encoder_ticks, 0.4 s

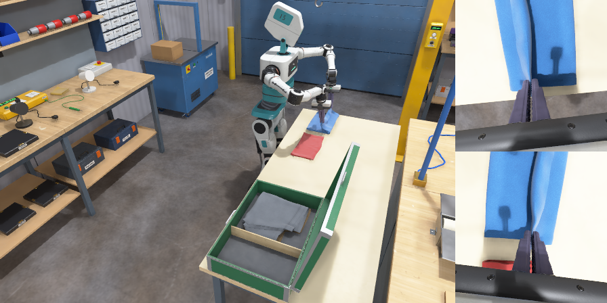R joints 84 39 -98 114 -105 72 -13, 422 -103 85, 13 13 -98, 99 0 13, 4. L joints 89 45 -105 116 -102 67 -17, 424 143 87, 12 -14 -98, -99 0 -12, 5. Torso joints 397. Base. Camera 842 -2290 1319, -40 72 -57, 89 46 -4
3000,2491,930,3348,852,2864,1905,4,3063,2565,857,3367,892,2808,1849,5,397,0,0,2048

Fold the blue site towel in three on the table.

2971,2495,907,3372,827,2849,1933,0,3030,2570,841,3388,869,2794,1871,4,397,0,0,2048
